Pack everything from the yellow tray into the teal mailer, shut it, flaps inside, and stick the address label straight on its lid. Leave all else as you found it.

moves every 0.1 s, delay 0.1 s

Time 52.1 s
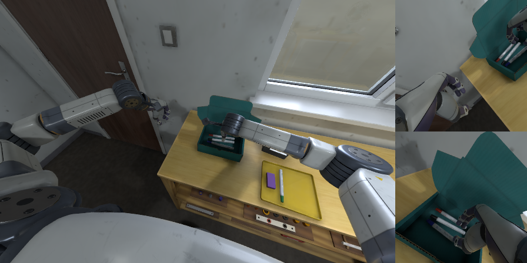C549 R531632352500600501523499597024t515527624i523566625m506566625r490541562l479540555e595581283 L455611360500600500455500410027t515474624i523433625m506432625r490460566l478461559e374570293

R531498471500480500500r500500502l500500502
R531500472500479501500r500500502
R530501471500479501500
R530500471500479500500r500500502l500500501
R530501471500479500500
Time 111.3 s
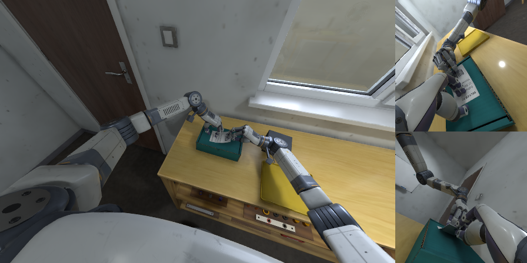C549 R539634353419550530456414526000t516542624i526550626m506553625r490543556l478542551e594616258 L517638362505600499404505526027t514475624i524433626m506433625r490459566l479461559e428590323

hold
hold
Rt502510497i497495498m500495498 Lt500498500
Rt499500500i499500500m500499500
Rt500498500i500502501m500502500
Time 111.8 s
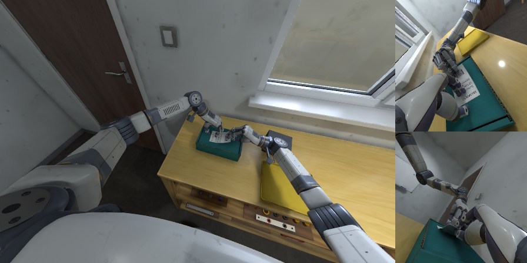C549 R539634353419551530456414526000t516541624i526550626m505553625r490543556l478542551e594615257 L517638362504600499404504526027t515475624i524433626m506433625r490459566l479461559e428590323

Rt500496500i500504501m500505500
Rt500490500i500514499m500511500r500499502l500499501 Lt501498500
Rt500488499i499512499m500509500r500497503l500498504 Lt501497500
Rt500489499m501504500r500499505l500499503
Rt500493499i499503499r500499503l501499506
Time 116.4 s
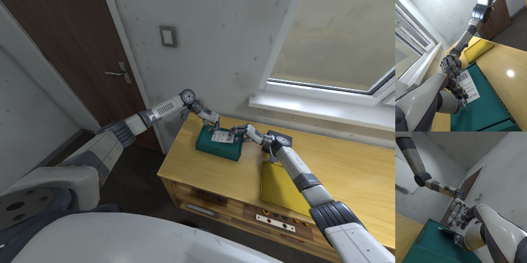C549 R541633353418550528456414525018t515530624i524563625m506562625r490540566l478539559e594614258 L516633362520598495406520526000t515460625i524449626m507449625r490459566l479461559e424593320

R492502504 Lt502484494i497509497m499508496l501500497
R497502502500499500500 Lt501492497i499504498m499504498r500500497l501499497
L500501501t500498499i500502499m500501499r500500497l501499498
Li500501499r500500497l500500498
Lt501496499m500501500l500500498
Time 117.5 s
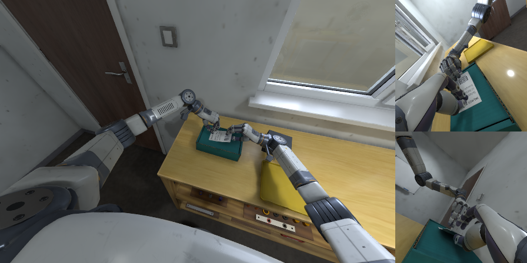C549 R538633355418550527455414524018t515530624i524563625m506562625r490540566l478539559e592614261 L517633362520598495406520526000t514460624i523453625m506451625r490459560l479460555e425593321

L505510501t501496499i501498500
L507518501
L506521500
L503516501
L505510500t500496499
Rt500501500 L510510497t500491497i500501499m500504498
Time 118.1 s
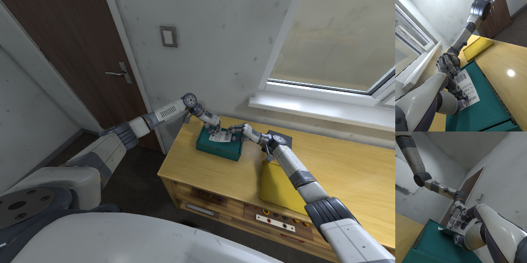C549 R538633355418550527455414524018t515530624i524563625m506562625r490540566l478539559e592614261 L518638362520598495406521526000t515460624i523452625m506451625r490459560l479460555e427595320

L514510496t501485494i499504497m499507496r499500499l500499499
L515511495t501484494i499504498r499499497l500499498
L514510496i499503498
L513509496t501487495i499503498r500499497l500499498e506502500
L509509497499500500500i499503498m500506497r500499498l500499498e504501500
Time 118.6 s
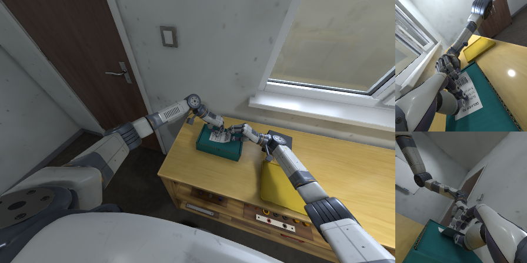C549 R538633355418550527455414524017t515531624i524563625m506562625r490540566l478539559e593614261 L523638361520598495406520526000t514457623i524453624m505451624r490458558l478459553e430596321

L505509498t501487494i499502498
R504502501 Lt501489495i499503498
R505502500 Lt501494498i500500499m500503499
R506502500 Lt501497499i500499500m500502499r500501502l501501501
R506502500 Lr500501503l501501502
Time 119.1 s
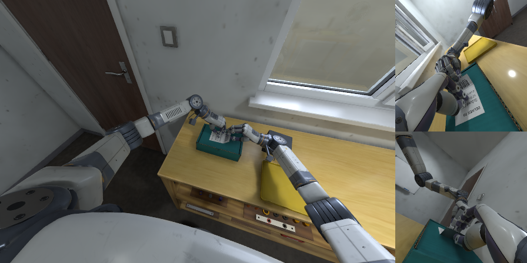C549 R539633355418550527455414524017t515531624i524563625m506562625r490540566l478539559e593614261 L525638360520598495406521525000t514458622i524454624m505451625r490457556l478458551e431595321

R507502500 Lt501495499r500501503l501501503
R507502500 Li499500500r500501502l501501502
R507502500 Lr500501502
R506502500 Ll500501501
Lt502495499i500502499r500500501l500500501
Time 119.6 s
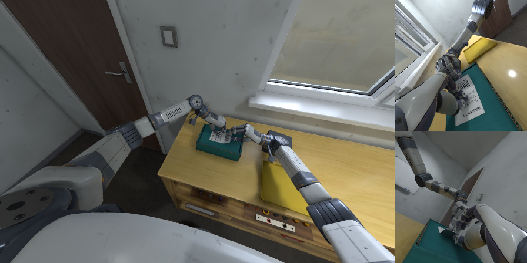C549 R541633354418550527455414524017t515531624i524563625m506562625r490540566l478539559e594614260 L525638360520598495406521525000t514458623i523453625m505451625r490459560l479460554e431595321

R504503501 Lt502494499i499502499m501503499
hold
Lt502495499i500501500m500503499
hold
R504503501
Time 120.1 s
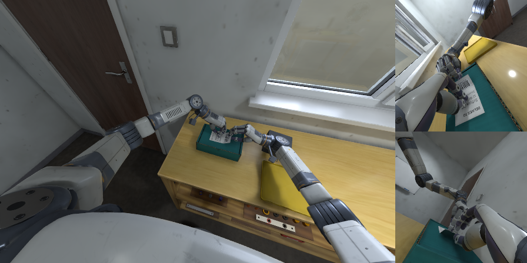C549 R541633354418550527455414524017t515531624i524563625m506562625r490540566l478539559e594614260 L526638360520598495406521525000t514458623i523453625m506450626r490459561l478460555e432595321

R507503501 Lt502495499i499502499m500504498
R509503500e501503497
R511503500e501503496
R511502499e503501496 Li499502499
R514501498
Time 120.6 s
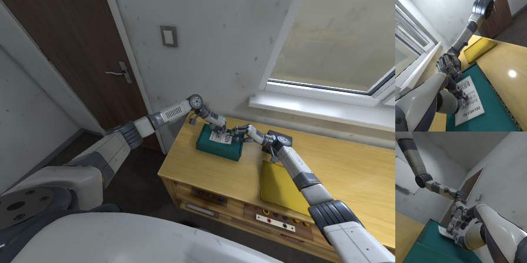C549 R543633353418550527455414524017t515531624i524563625m506562625r490540566l478539559e595614260 L526637360521598495406521525000t514458624i523453625m506450626r490459561l478460555e432595321

R518498496 Lt502495498
R523492493
R527482487
R531473480
R534468476
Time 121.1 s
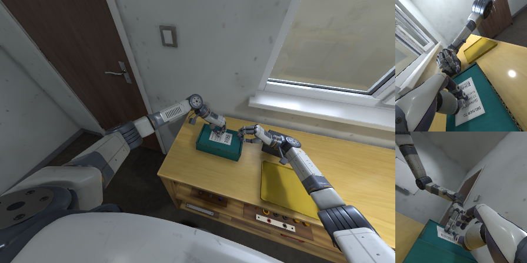C549 R552629349418550527455414525017t515531624i524563625m506562625r490540566l478539559e600612255 L525637360520598495406521525000t514458623i523453624m506451625r490459561l478460555e431595321

R535467475
R528474481
R515487490
hold
hold
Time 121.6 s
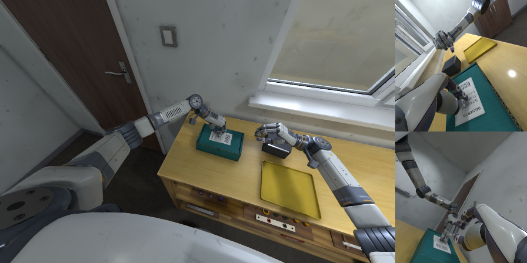C549 R566616339418551528455414525017t515531624i524563625m506562625r490540566l478539559e612608243 L525637360520598495406521525000t514458623i523453624m506451625r490459561l478460555e431595321

hold
L495509508
L490509515
L494508516
L505508508
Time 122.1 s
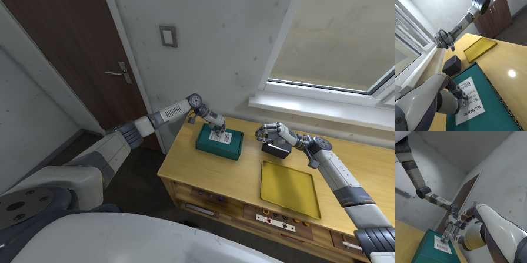C549 R565616339418550527455414524017t515531624i524563625m506562625r490540566l478539559e612608243 L524638362520598495406521526000t515457623i523453625m506450625r490459561l478460555e431595321

L516507500
L525508494
L529508491
L530508489
L528508488
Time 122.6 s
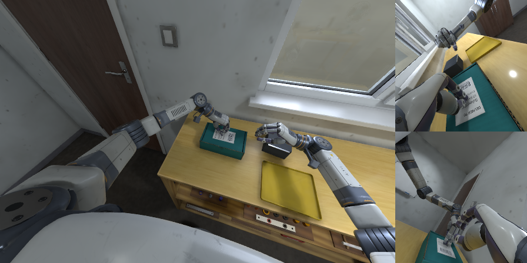C549 R565616339418550527455414525017t515531624i524563625m506562625r490540566l478539559e612608243 L531637362520598495406521525000t514458623i523453624m506450625r490459561l478460555e438594322

L525508486e513502499
L513508481
L500508476
L486508481
L478508491
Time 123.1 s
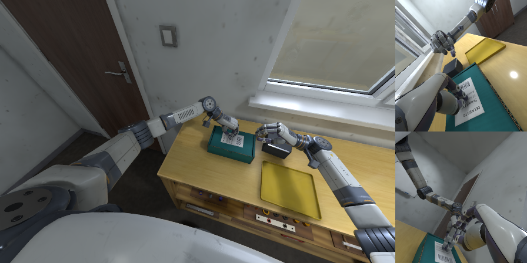C549 R565616338418550527455414525017t515531624i524563625m506562625r490540566l478539559e612608243 L539638355520598495406521525000t513457623i523453624m506450626r490459561l478460555e440595322

L472507502
L470507508
L469507510
L469507510
L469507511
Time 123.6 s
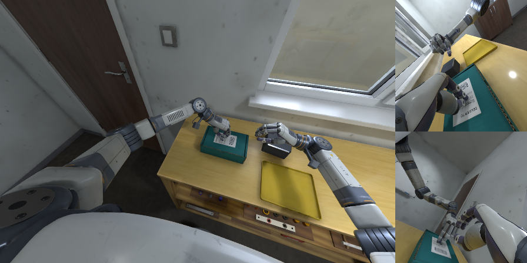C549 R565616339418550527455414525017t515531624i524563625m506562625r490540566l478539559e612608243 L528638355521598495406522526000t513457623i523453624m506449626r490459561l478460555e430596320

L471507510e482497497
L480507507
L489507504
L496507501
Li499500500m500504498
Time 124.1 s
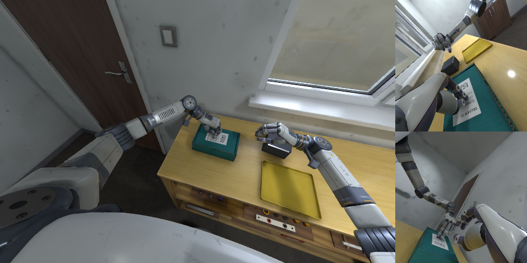C549 R565616339418550527455414525017t515531624i524563625m506562625r490540566l478539559e612608243 L518638358521598495406522526000t514456623i523453624m506449626r490459561l478460555e424595319

Lt502494498i499501499
L495497501t502496499i500498500m500503498
L490479502t501506501i501492501m500494500r500500502l500500501
L481466505t501515501i502483501m500485500r500501503l500500502
L468467507t501518501i501480501m500484500r500501505
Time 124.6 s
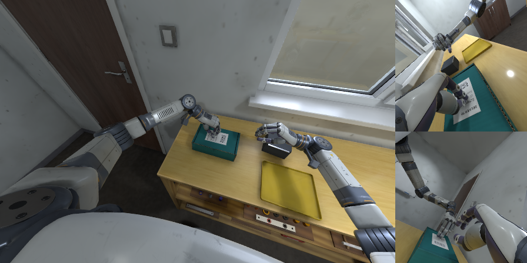C549 R565616338418550527455414525017t515531624i524563625m506562625r490540566l478539559e612608242 L516635358520598494406521526000t514458623i523452625m507448625r490459561l478460556e422594319

L457475508i500484500m500487500r500501503l500500502
L453479509i500491499r500500502e468485493
L453479510
L453479510i500499499l501500501
L464484507500500500500
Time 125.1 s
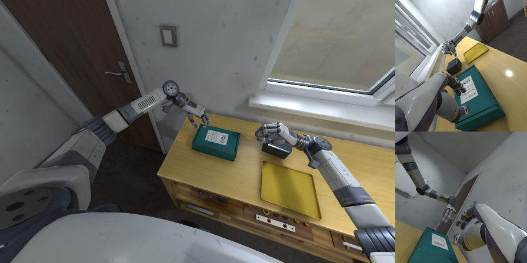C549 R565616338418550527455414525017t515531624i524563625m506562625r490540566l478539559e612608243 L497622362520598495405521525029t515475624i524431626m507431625r490460566l478460558e408587317

L481492503
Ll500501501
L500500500
hold
hold
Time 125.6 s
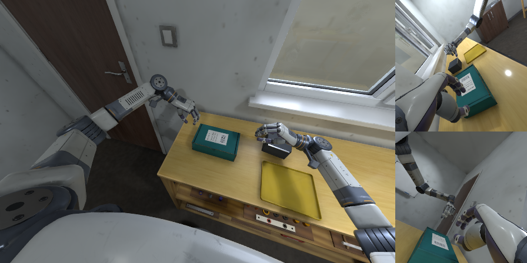C549 R565616338418550527455414525017t515531624i524563625m506562625r490540566l478539559e612608243 L487617364520598495406521525030t515476624i524431625m507431625r490460566l479461559e403584315

L500500500
L500500500
L500499499
hold
hold
hold
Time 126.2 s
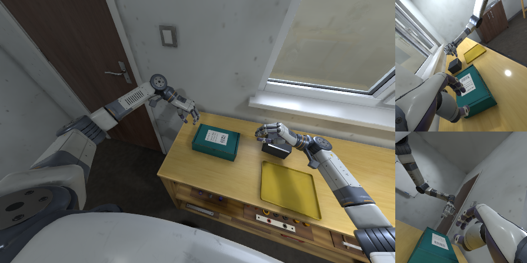C549 R565616338418550527455414525017t515531624i524563625m506562625r490540566l478539559e612608243 L487617363520598495405521525030t515476624i524431625m507431625r490460566l478461560e403584315

L522509500501500503500t500511500i500489500m500489500
L545517499501500506500t500520500i500480500m500480500
L560521498502500508500
L560521498503500509500e546501518
L558521498503500509500e548499516
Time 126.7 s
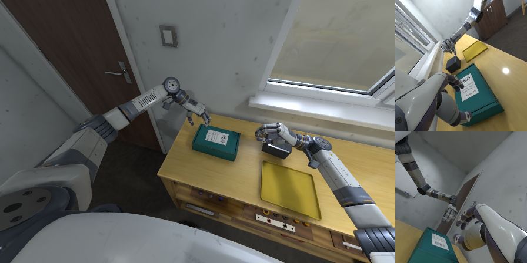C549 R565616338418550527455414525017t515531624i524563625m506562625r490540566l478539559e612608243 L501622363514599496404514525063t515492624i524414625m507414626r490460566l478461560e414586319

L554522498502500508500e549500512
L541525497502500505500
L527527497
L512525497
L505519498
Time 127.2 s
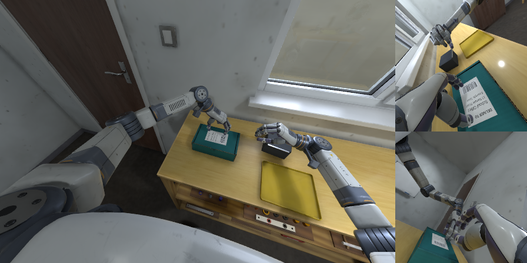C549 R565616338418550527455414525017t515531624i524563625m506562625r490540566l478539559e611608243 L523634362502600499403502526070t515496624i524411625m507411625r490460566l478461560e434588324

L500510500
hold
L498499498
L497493494
L493493482
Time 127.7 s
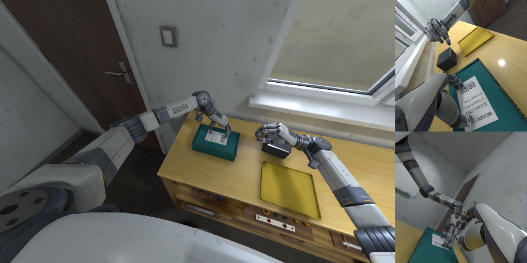C549 R565616339418550527455414525017t515531624i524563625m506562625r490540566l478539559e612608243 L525638362502600500403502526071t514496624i524411625m507411625r490460566l478461560e436590324

L490497473
L492506477
L497510491
L500511499
L501506501
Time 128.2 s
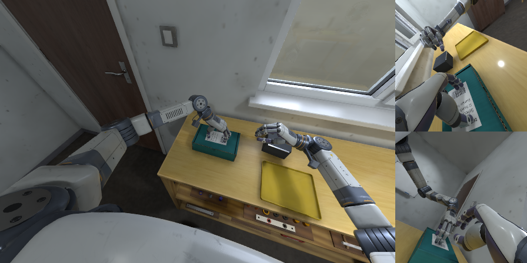C549 R565616339418550527455414525017t515531624i524563625m506562625r490540566l478539559e612608243 L522638354503600500403503526070t515496624i524411625m507411625r490460566l478461560e429592322

hold
L499506501499500500500t500498501
Lt500497501
Lm499500500
Lt499497500
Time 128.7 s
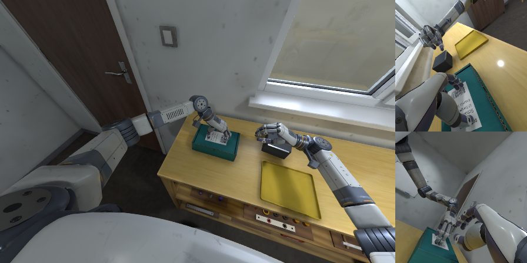C549 R565616339418550527455414525017t515531624i524563625m506562625r490540566l478539559e612608243 L522638354502600500403502526071t515497624i524411625m507411625r490460566l478461560e429592322

L497496501
L494478502t499496500e491488504
L484465505t500498500
L469468508t501500500
L457478510t501501500
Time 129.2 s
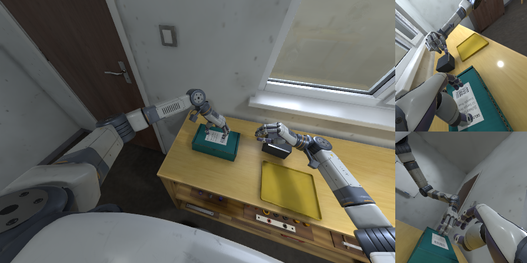C549 R565616338418550527455414525017t515531624i524563625m506562625r490540566l478539559e612608242 L518629354502600499403502526068t514494624i524411625m506411625r490460566l478461560e425587323

L452483512t500502500
L451485513
L452485513t500501500
L452485513e471487491
L452485512
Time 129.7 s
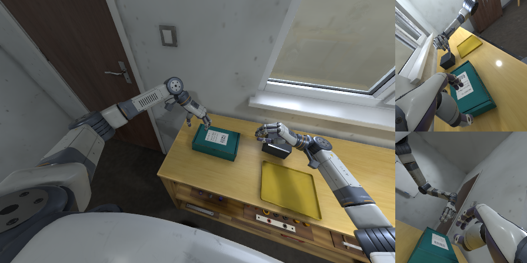C549 R565616338418550527455414525017t515531624i524563625m506562625r490540566l478539559e612608243 L494621360503600499403503526070t515496624i524411625m506411625r490460566l478461560e410583319

L461488510
L480494505
L495499502
hold
L501500500
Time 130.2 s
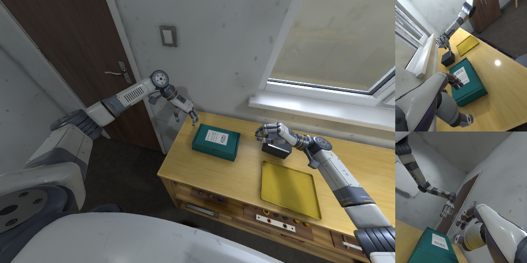C549 R565616338418550527455414525017t515531624i524563625m506562625r490540566l478539559e612608243 L482617363503600499403503526070t515496624i524411625m506411625r490460566l478461560e402579316

hold
hold
hold
hold
hold
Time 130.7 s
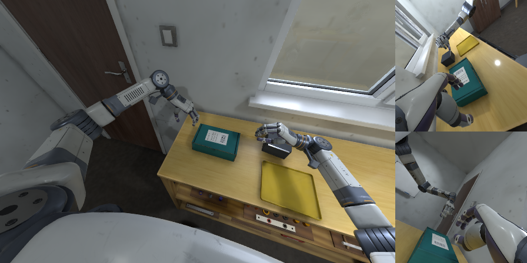C549 R565616338418550527455414525017t515531624i524563625m506562625r490540566l478539559e612608243 L482617363502600499403503526070t515496624i524411625m506411625r490460566l478461560e402579316

hold
hold
hold
hold
hold
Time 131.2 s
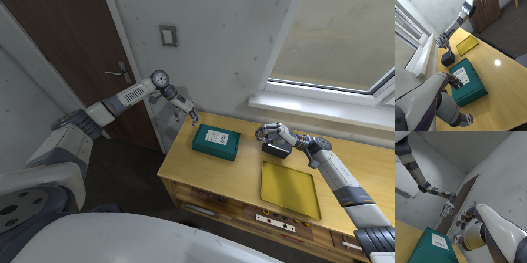C549 R565616338418550527455414525017t515531624i524563625m506562625r490540566l478539559e612608243 L482617363502600499403503526070t515496624i524411625m506411625r490460566l478461560e402579316

done
